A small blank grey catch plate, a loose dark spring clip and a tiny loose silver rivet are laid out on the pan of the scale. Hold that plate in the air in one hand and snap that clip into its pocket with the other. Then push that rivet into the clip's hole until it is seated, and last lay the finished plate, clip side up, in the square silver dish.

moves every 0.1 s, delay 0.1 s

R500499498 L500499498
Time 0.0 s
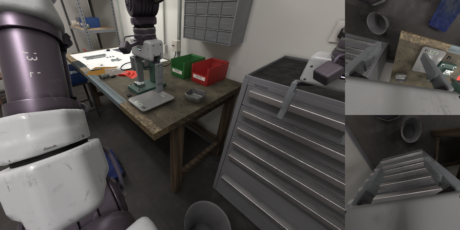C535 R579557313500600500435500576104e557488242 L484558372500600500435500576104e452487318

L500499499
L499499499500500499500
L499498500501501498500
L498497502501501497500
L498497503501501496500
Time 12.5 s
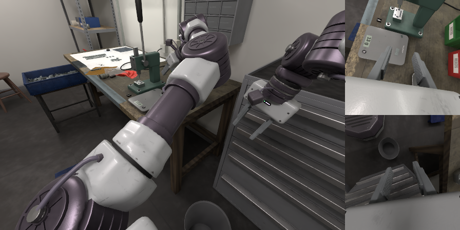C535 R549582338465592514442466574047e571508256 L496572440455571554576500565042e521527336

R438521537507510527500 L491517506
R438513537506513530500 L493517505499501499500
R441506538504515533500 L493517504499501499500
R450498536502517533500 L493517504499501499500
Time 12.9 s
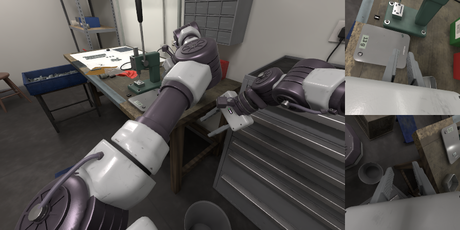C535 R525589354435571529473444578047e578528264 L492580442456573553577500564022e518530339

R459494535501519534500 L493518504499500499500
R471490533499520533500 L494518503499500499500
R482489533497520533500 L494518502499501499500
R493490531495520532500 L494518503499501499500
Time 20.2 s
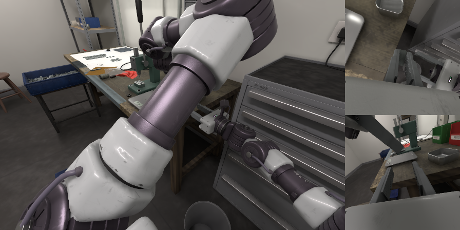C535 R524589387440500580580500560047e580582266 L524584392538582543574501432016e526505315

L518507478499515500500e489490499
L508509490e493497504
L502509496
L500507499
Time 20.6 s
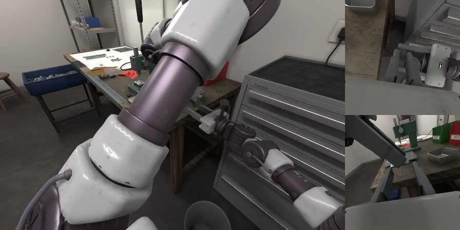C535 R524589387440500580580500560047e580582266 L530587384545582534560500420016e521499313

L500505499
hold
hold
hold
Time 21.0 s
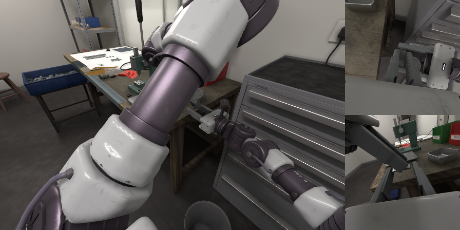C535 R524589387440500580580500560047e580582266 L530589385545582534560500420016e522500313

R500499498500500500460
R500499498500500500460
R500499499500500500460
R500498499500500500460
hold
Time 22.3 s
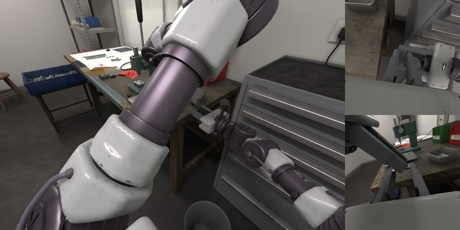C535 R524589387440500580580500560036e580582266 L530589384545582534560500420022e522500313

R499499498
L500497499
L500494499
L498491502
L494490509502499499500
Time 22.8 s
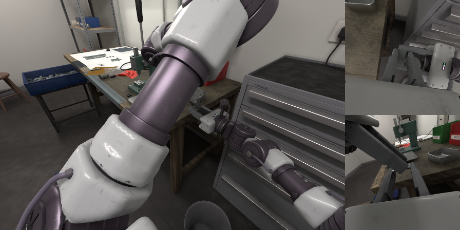C535 R524589387440500580580500560036e580582266 L530588384545582534560500420022e521500313

L486491522503496497500
L476493538505493495500
L467496550506491493500
L464498555507490493500
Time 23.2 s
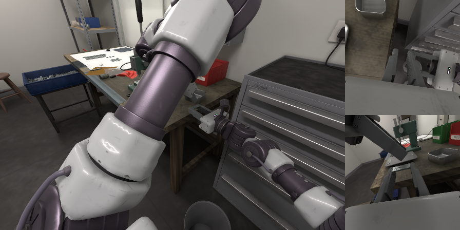C535 R524589387440500580580500560036e580582266 L523585396547579541565500424022e513500322

L463500556507489493500e465514536
L464501556508489493500e464517535
L463504556508489493500e465521534
L463508555509489494500e468527533
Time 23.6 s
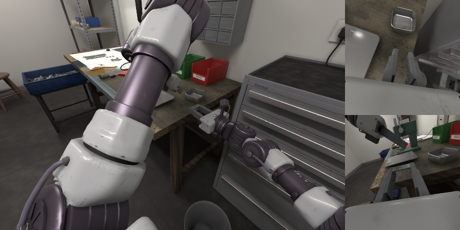C535 R524589387440500580580500560036e580582266 L509586419547570554575500434022e499506336

L463512555509489494500e468531532
L464514555509489494500e468535530
L464516554509490494500e468539528
L465519552509490495500e468543526
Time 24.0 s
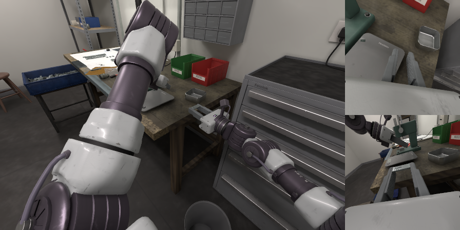C535 R524589387440500580580500560036e580582266 L495591442544559568584500446022e486519348

L466520550509490496500e469546523
L469520546509491496500
L473516538508492497500
L481510525505494498500e487535509
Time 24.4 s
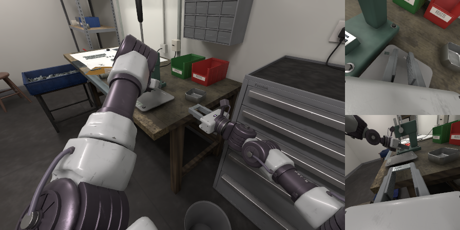C536 R524589387440500580580500560036e581582266 L482600462538549579590500457022e474536355

L490504513503496499500e496524506
L497501504e500514503
hold
L500498498501500500500
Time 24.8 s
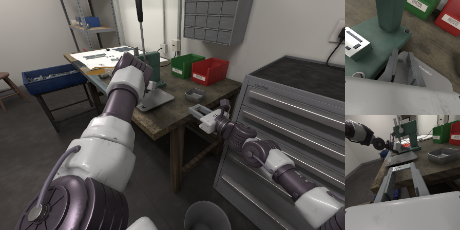C535 R524589386440500580580500560036e581582266 L477603468535546582592500461022e473542356

hold
hold
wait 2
L501498499
L502498499
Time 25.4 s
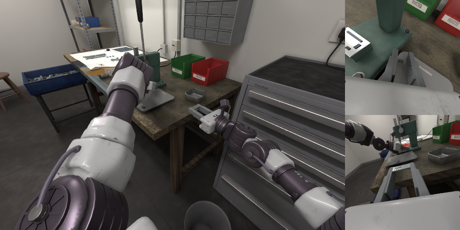C535 R524589387440500580580500560036e580582266 L478603468535545582592500461022e473542356

hold
hold
hold
L500503497500500500496
L499508497e503513502
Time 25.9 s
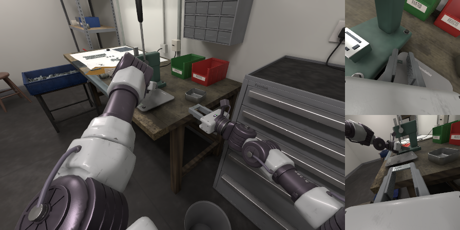C535 R524589387440500580580500560036e580582266 L478603468535545582592500461022e474542356

L499509498e503515502
L500507498e502513502
L500504498e500510502
L500501498
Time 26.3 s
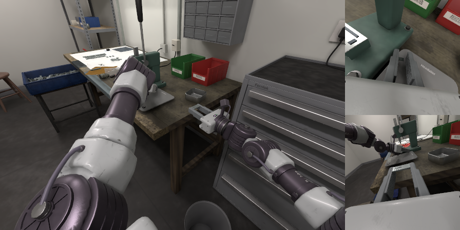C536 R524589387440500580580500560036e580582266 L478606467535545582592500461018e475545357

hold
hold
L500500498499500500482
hold
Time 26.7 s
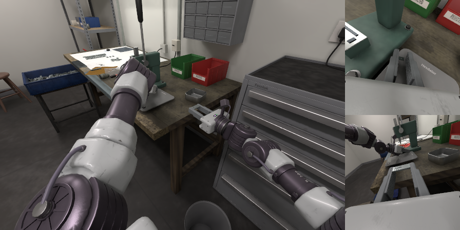C535 R524589387440500580580500560036e580582266 L478606468535545582592500461018e475545357

L499500498500500500500
hold
hold
hold
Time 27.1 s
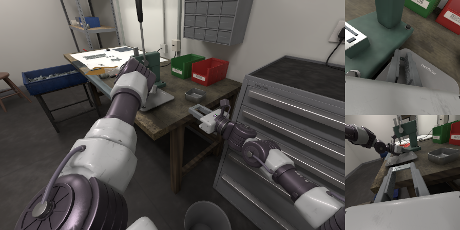C535 R524589387440500580580500560036e580582266 L478606468535545582592500461013e475545357

hold
hold
L500497498
L500493497
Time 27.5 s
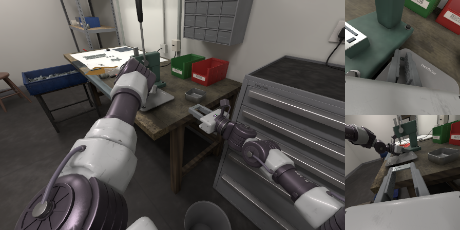C535 R524589387440500580580500560036e580582266 L478606468535545582592500461013e475546357

L500489491
L500488481
L502488465
L502490450
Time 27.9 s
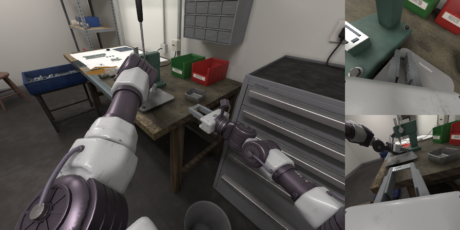C536 R524589386440500580580500560036e581582266 L478603463535545582592500461013e480537355

L502493441
L501497439
L501502443e512486493
L501505449
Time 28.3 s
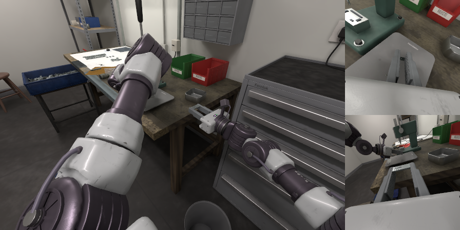C535 R524589387440500580580500560036e580582266 L478601443534545582592500461013e488529351

L501505462
L501504474
L501505487
L500507495
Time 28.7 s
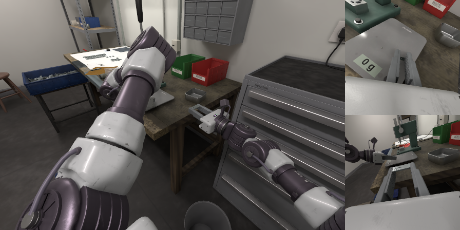C535 R524589387440500580580500560036e580582266 L478604427535545582592500461013e490526350

L499507498
L499505499
hold
hold
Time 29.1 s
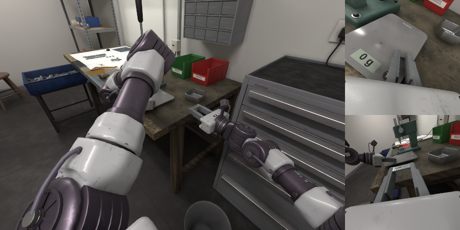C535 R524589387440500580580500560036e580582266 L478607426535545582592500461013e489528351

hold
hold
hold
hold
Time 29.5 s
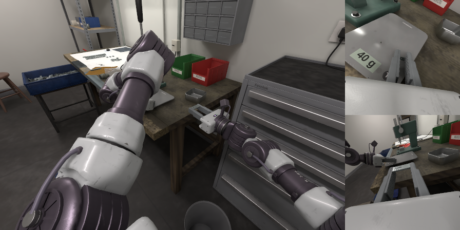C535 R524589387440500580580500560036e580582266 L478607426535545582592500461013e489528351

hold
L499499499500500500510
L499499499500500500509
hold
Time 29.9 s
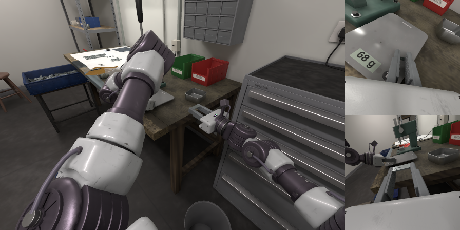C535 R524589387440500580580500560036e580582266 L478607426535545582592500461013e489528351

hold
hold
hold
L500498499
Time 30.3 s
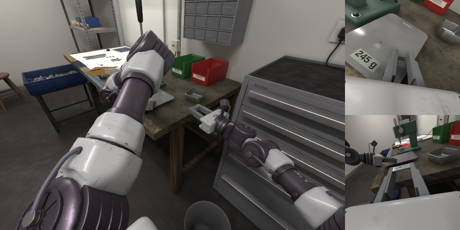C535 R524589387440500580580500560036e580582266 L478606426535545582592500461022e489528351

L500495499
L500492498499502501500
L501491497497506502500e492493499
L503494497493513505500e479488499
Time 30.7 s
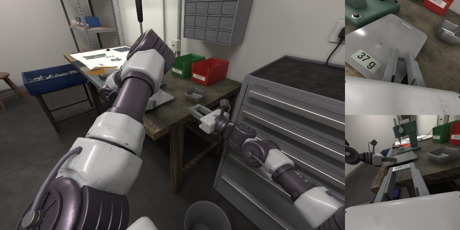C535 R524589387440500580580500560036e580582266 L478605426536547581591500459022e488526350

L504498496488521508500e466486499
L504501494484527511500e462491500
L503501492484529513500e464498501
L502501491485530515500e466505502
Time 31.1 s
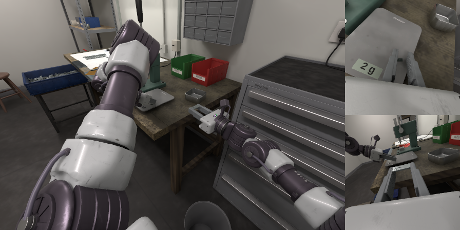C535 R524589387440500580580500560036e580582266 L480605425551564558575501433022e474522350

L501502492487530517500e466511504
L499502492488530518500e469519506
L497502493491530519500e472528508
L496502493493530521500e473534510
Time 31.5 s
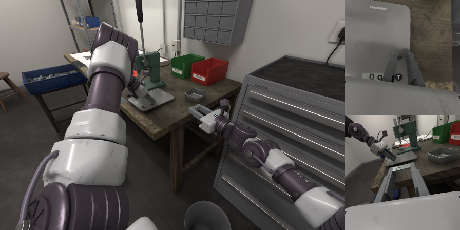C535 R524589387440500580580500560036e581582266 L480606423551581527546501411022e465525351

L494501495495530522500e481535508
L493499497498529521500e494527507
L493499497500529521500e510515506
L494500497501529520500e522503504
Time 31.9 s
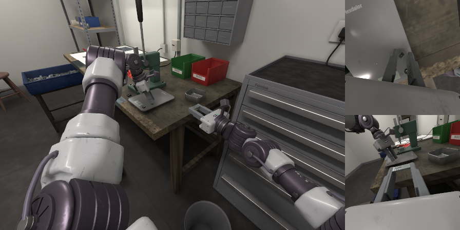C536 R524589387440500580580500560036e581582266 L478607422531595503505501400022e458536354

L495501498503527519500e528499503
L495500498503522516500
L496500499503515512500
L498499498502509506500
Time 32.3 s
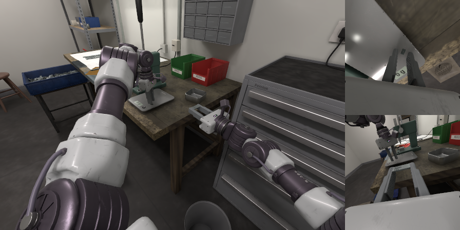C535 R524589387440500580580500560036e580582266 L476607422504600499465500406022e468536355

L499499498
hold
hold
L500499497
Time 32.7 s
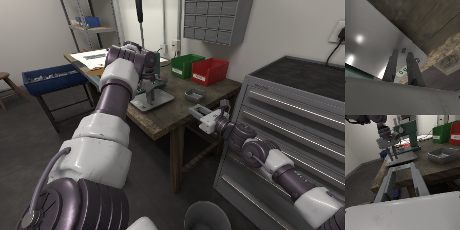C535 R524589387440500580580500560036e580582266 L475608423501600500461500408022e469536355

L500500497500500501491
L500503496
L500507495
L499508495500499500500
L499507496
